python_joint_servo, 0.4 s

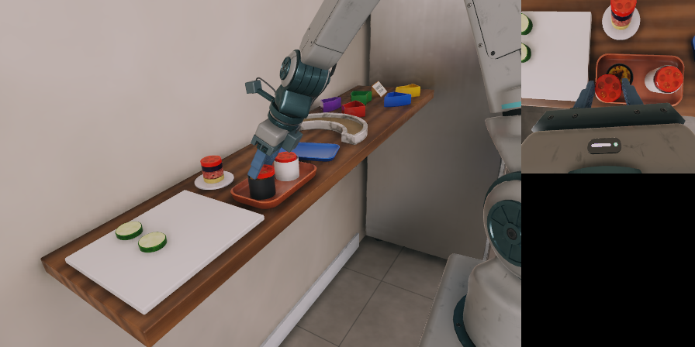R joints 44 21 22 121 25 15 129, 547 -167 87, 49 4 -87, 7 -100 -1, 50. Torso joints 532. Camera 115 419 414, 54 -73 -43, -83 -56 -10
arm.servo_j([0.760, 0.369, 0.381, 2.104, 0.431, 0.262, 2.252])
arm.gripper.move(0.050)
torso.move(0.532)

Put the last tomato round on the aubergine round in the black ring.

arm.servo_j([0.746, 0.395, 0.360, 2.065, 0.419, 0.275, 2.256])
